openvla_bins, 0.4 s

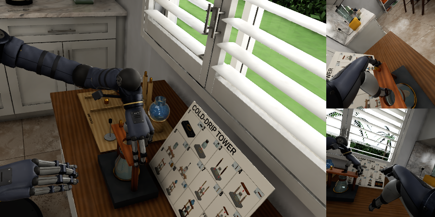R -251 160 666, 40 38 83, 88 -43 -22, 96, tips 15 -12 123, 21 106 124, 4 106 125, -13 107 122, -28 104 102. L -92 133 922, -8 83 55, -39 -53 75, 78, tips 15 -4 124, 23 -98 127, 6 -96 125, -10 -43 56, -21 -40 55. Base. Camera 1562, 10 -83 -55

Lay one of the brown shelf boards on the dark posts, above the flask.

128 128 128 128 128 128 255 128 128 128 128 128 128 128 128 128 128 128 128 128 128 128 128 129 128 128 128 128 203 127 145 129 128 122 127 128 118 128 128 128 128 127 127 128 128 128 128
